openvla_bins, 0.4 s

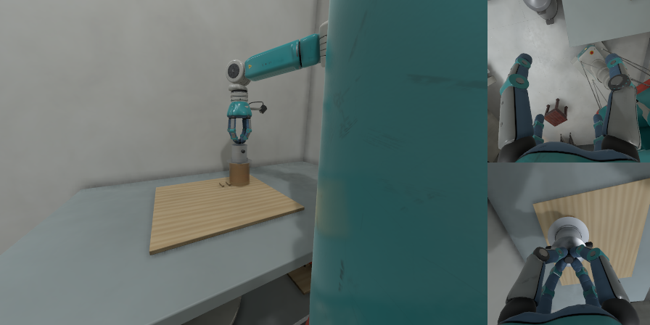R -15 -81 584, 0 97 23, -50 20 -84, 11, tips 0 -12 123, 12 0 123, 0 13 123, -13 0 123. L -332 -72 -20, 0 97 23, 50 -20 84, 126, tips 0 73 123, 73 0 123, 0 -73 123, -73 0 123. Head -60 14. Camera 231, 0 -97 -23

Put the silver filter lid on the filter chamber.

128 119 126 128 128 128 40 128 121 129 138 128 131 128 137 130 119 128 130 128 128 128 128 128 128 255 128 128 128 128 128 128 128 128 128 128 128 128 128 128
